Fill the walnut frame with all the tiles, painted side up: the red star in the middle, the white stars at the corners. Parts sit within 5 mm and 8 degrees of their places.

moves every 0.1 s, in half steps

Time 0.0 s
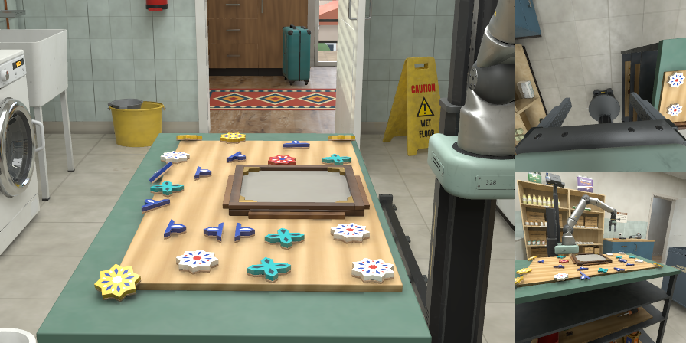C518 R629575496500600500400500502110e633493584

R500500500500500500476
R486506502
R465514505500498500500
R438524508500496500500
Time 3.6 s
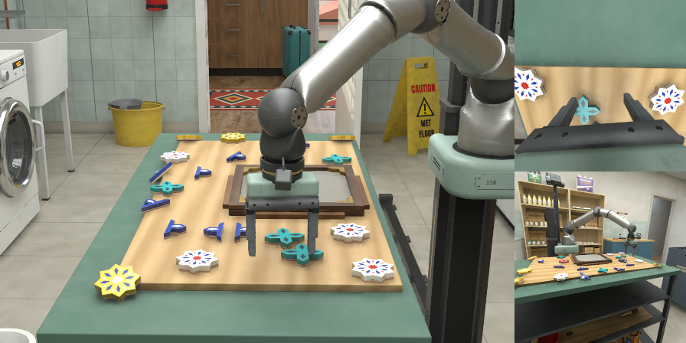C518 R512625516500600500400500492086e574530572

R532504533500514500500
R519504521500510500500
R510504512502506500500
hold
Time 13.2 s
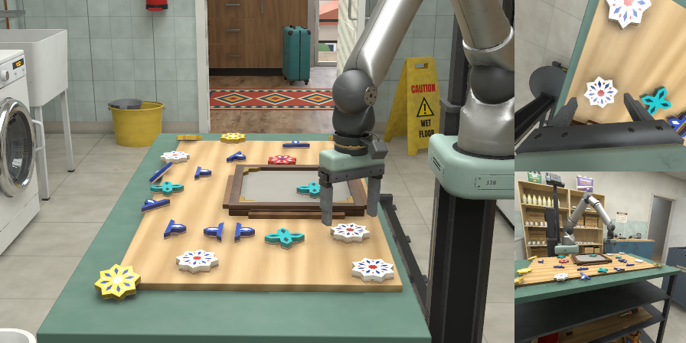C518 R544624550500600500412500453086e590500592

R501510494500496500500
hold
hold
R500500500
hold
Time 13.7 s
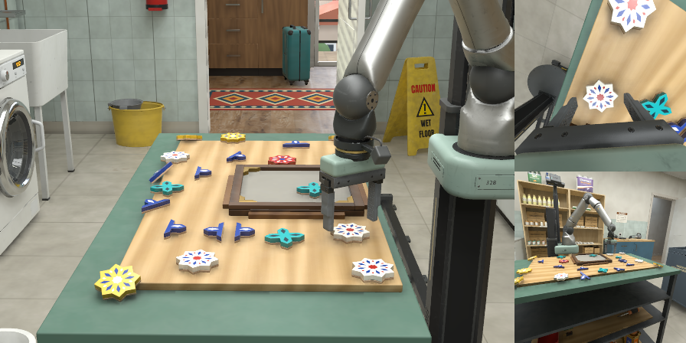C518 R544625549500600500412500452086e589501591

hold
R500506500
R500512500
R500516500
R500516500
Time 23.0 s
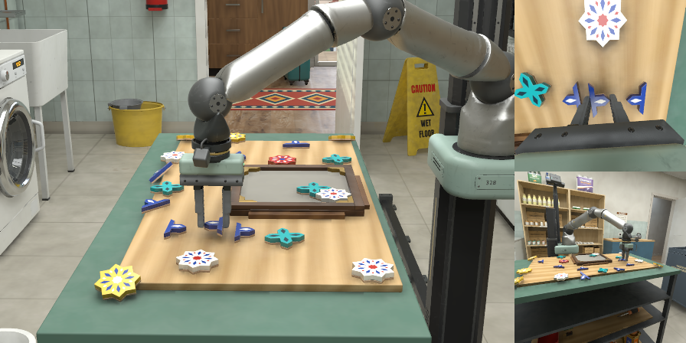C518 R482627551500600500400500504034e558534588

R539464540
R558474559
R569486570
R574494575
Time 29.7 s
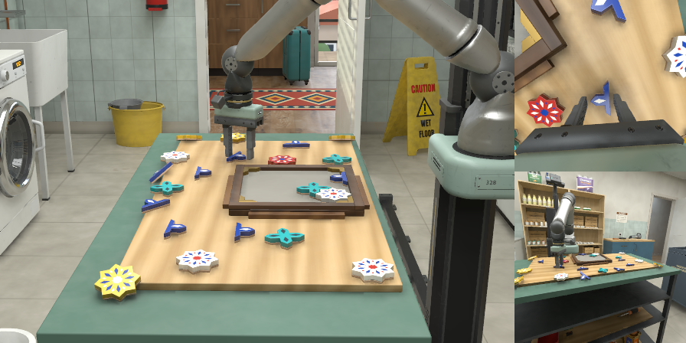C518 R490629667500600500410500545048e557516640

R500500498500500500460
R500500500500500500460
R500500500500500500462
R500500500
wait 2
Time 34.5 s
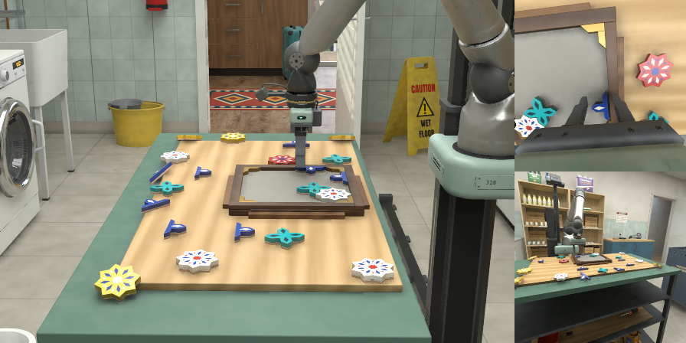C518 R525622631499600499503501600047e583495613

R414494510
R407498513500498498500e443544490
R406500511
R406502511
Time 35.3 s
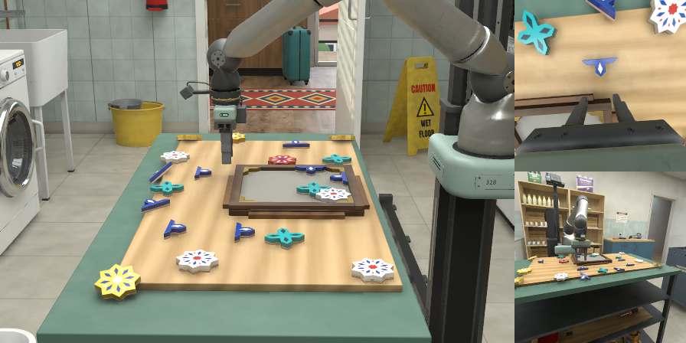C518 R482621636501600500502500600046e559517613

R430510508
R449514507
R467518505
R484514502
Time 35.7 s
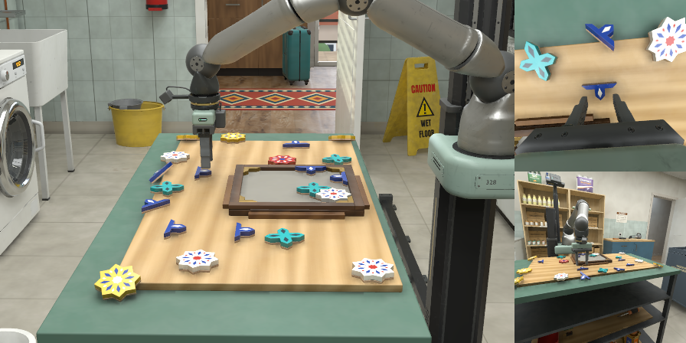C518 R473624637501600500502500600046e551527616

R492510499
hold
hold
hold
R500506500
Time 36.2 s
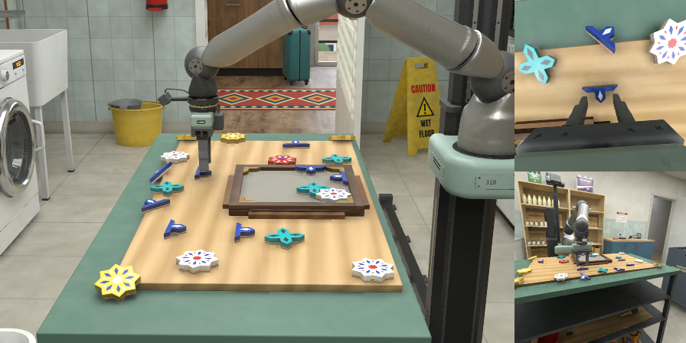C518 R472625637500600500502500600046e551528616

R502512500
R502518500
R502520500
R500516500
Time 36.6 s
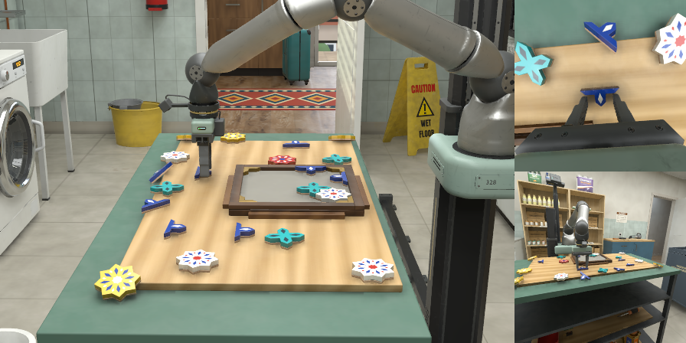C518 R472629637500600500502500600046e550529616

R500508500
hold
hold
R500500500500500500460
R500500500500500500460
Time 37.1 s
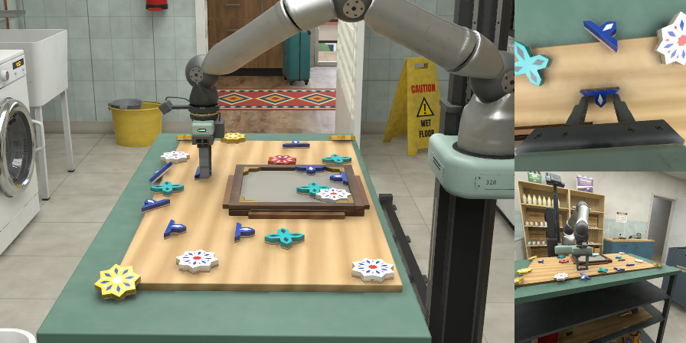C518 R472630637500600500502500600046e550530616

R500500500500500500461
hold
hold
hold
R500482500
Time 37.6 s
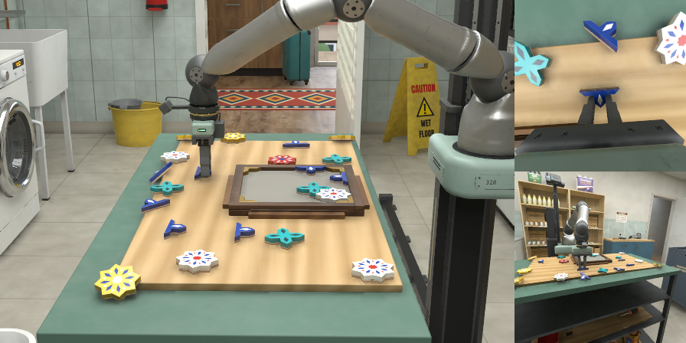C518 R472630637500600500502500600019e550530616

R505466497
R520462485
R536468473
R550476463
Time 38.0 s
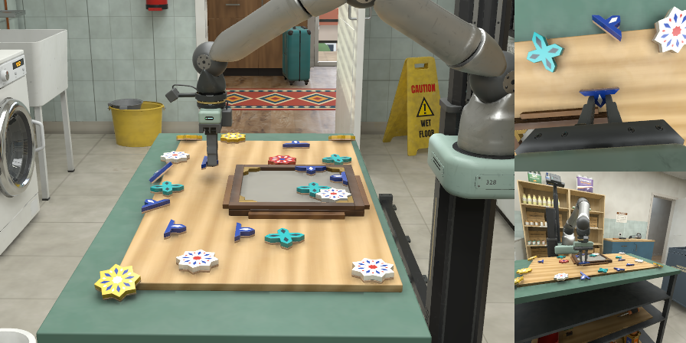C518 R478622632500600500502500600019e554523613

R561488454
R565496451
R565498453
R558500458
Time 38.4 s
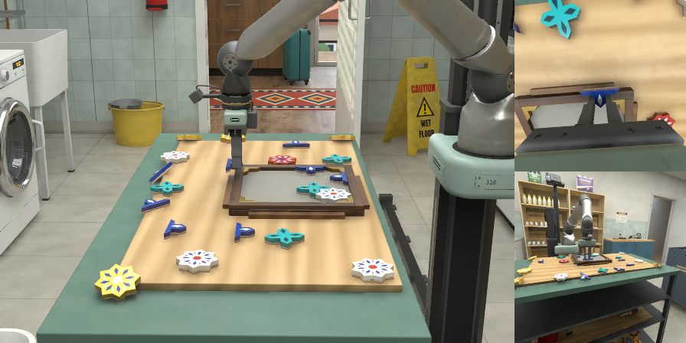C518 R492621622500600500502500600019e564513607

R552504463
R536506473500500500500
R523506483
R511506491
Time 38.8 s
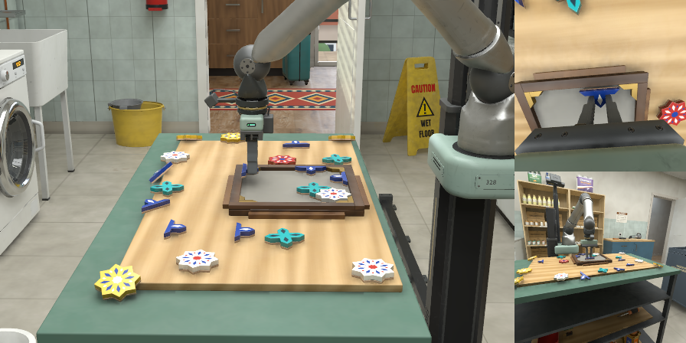C518 R499622617500600500502500600019e570508604

R505504497
hold
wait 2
R500502500
R500506500498500500500
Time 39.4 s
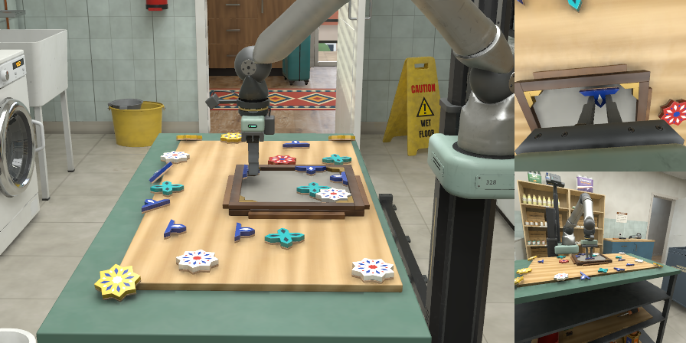C518 R499623617500600500502500600019e570508604

R500508500
R500510500498500502500
R500512500
R500510500
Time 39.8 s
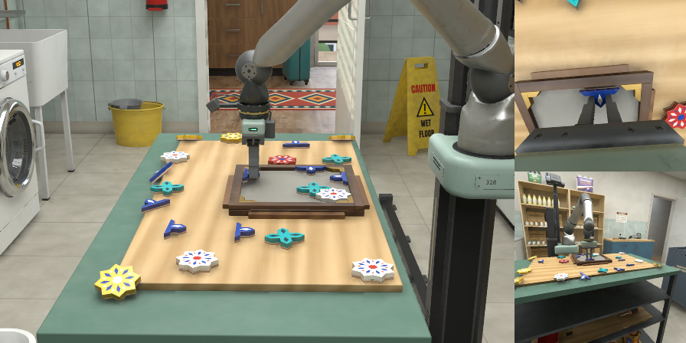C518 R500625617499600498502502600019e569509605

R500510500
hold
R500504500500500500510
R500502500500500500509
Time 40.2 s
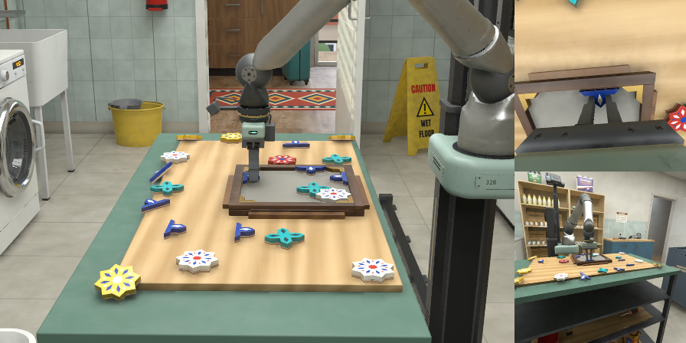C518 R500626617499600498502502600021e568510604

hold
hold
hold
hold
R500488500
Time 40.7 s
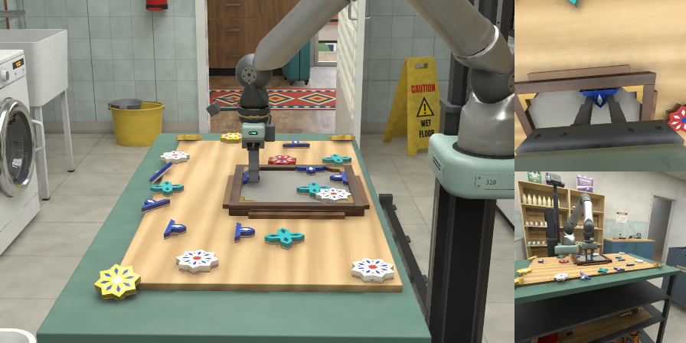C518 R500626617499600498502502600028e568510604

R498478498
R498476486e512496486
R498480469500500500518e513498478
R500486445e512500473
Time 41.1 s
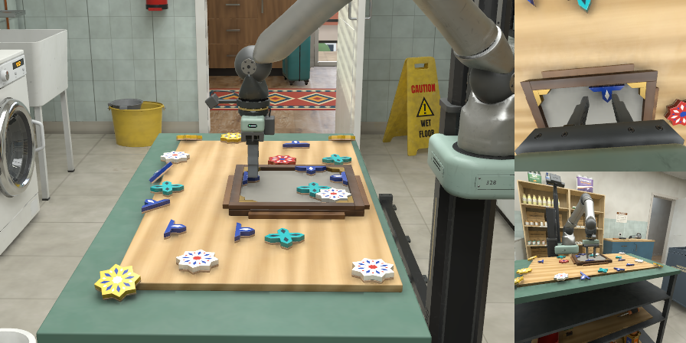C518 R499621612499600498502502600046e571508602

R498492431502500498500e511506467
R496498415
R497502407
R497502405
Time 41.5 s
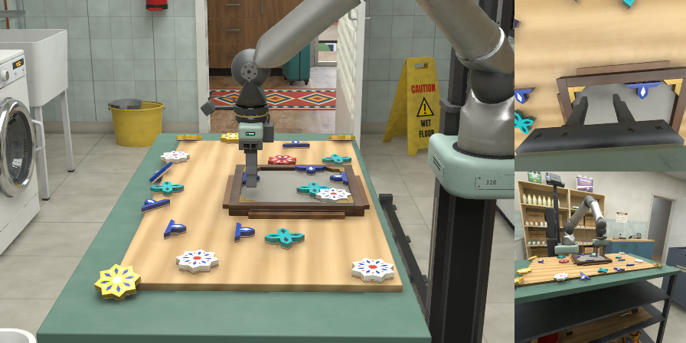C518 R499621593500600499502501600046e573511594

R497500403
R495500402
R495500404
R497500407
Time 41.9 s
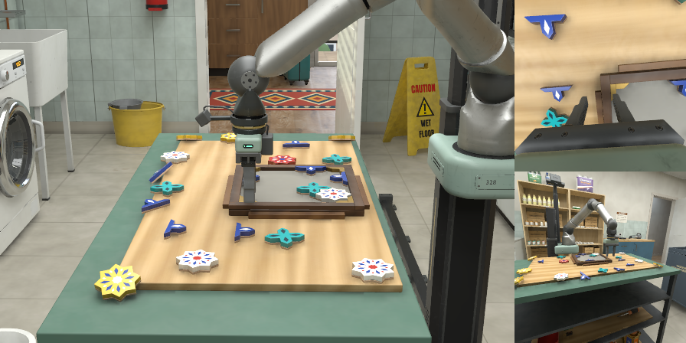C518 R498621574500600499502501600046e575516585

R497500407500500500500
R496506415
R496510427
R499514447500500500500
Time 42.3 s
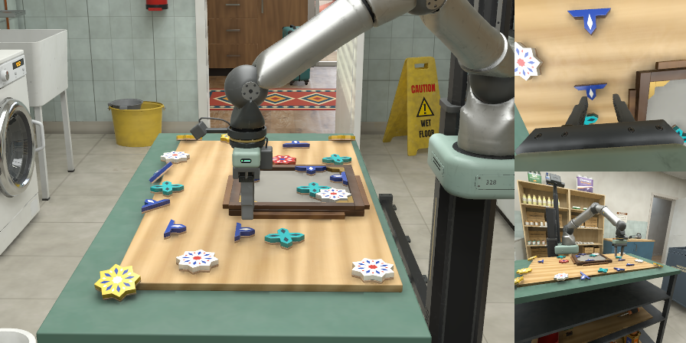C518 R498622553500600500502500600046e575523577

R500518468
R498516484
R499510492
hold
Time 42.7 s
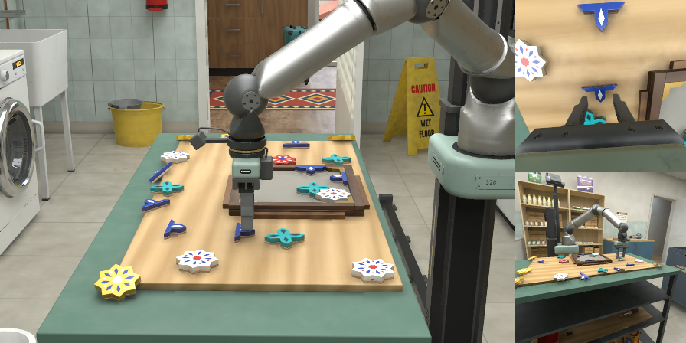C518 R497625550500600500502500600046e574526575

hold
hold
R500506502
R500514500
R500520500
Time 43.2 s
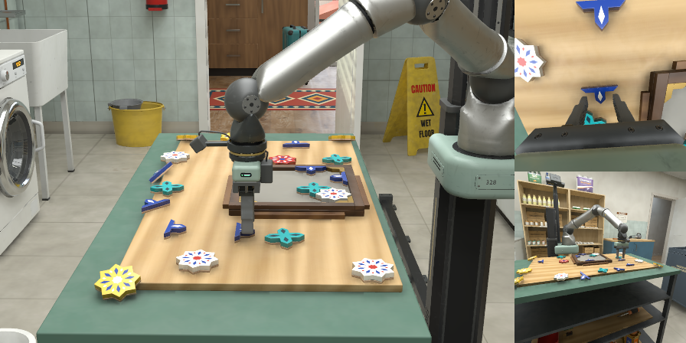C518 R498627550500600500502500600046e574527575

R500520500
R500514500
R498506500
hold
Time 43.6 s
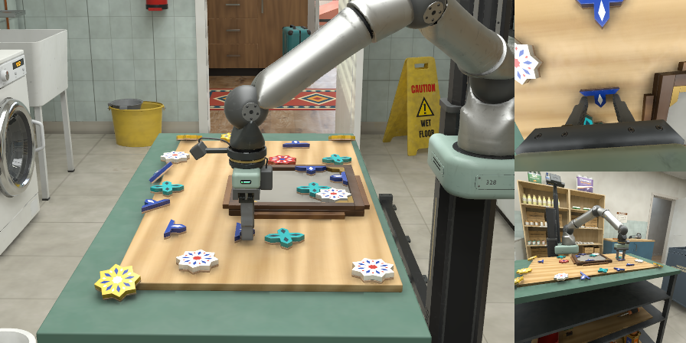C518 R497630550500600500502500600046e573528574

hold
R500500500502500500460
R500500500502500500460
R502500500500500500461
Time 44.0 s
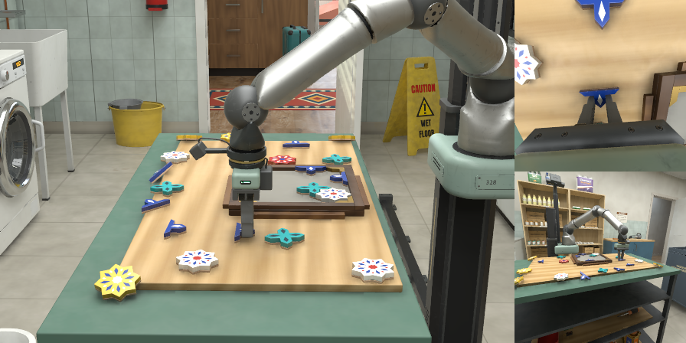C518 R497630550500600501502499600019e573529574

hold
R500500500
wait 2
R500482502
R501462508
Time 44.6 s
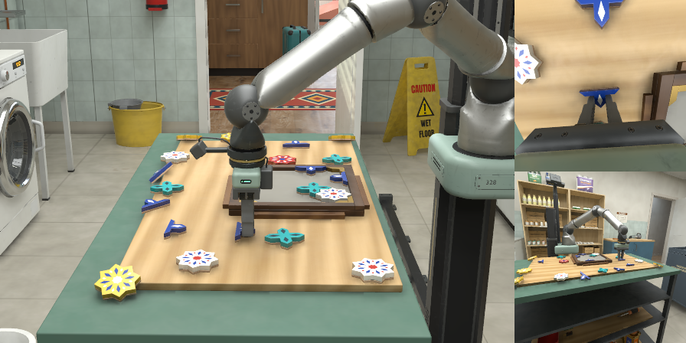C518 R497629550500600500502500600019e574528574

R502456527
R501464549
R502476571
R502486585e504468529
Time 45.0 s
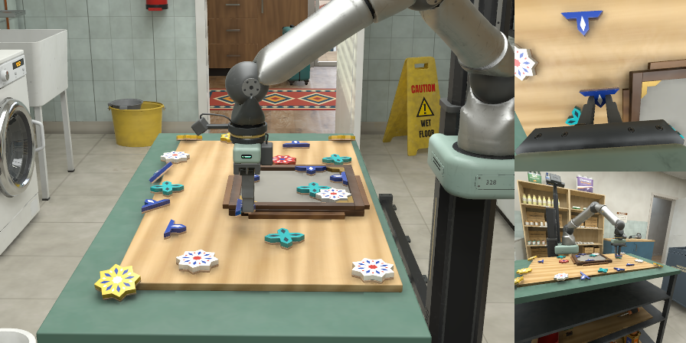C518 R498621560500600500502500600019e575520579

R504494589
R503500591
R503500591
R504500589
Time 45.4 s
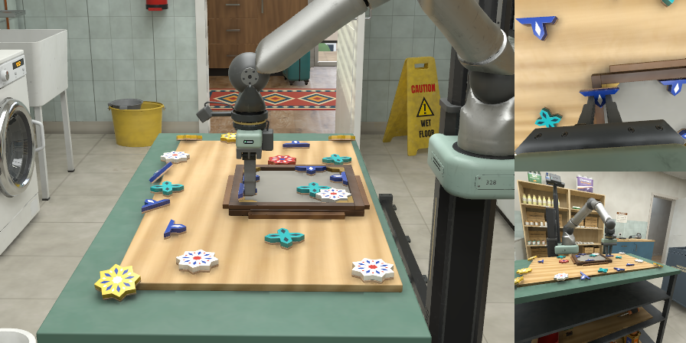C518 R498620580500600500502500600019e575514587

R503502581
R502502569
R503506551
R502506533
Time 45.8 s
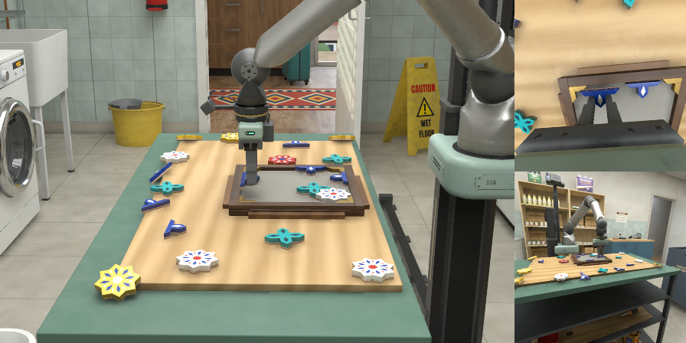C518 R499621596500600500502500600019e573511594

R500506514
R499504504
R500502502
hold
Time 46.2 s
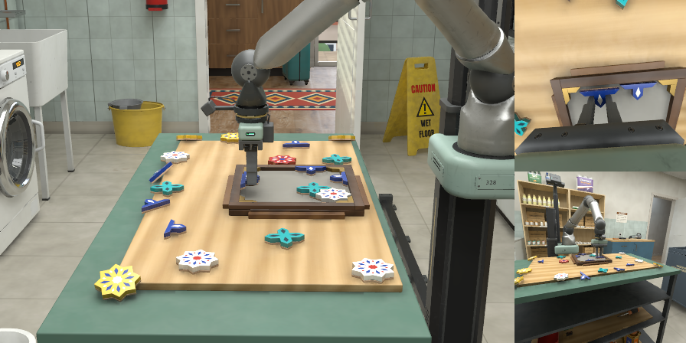C518 R499622598500600500502500600019e573511594

hold
hold
R500502500
R500508500
R500510500
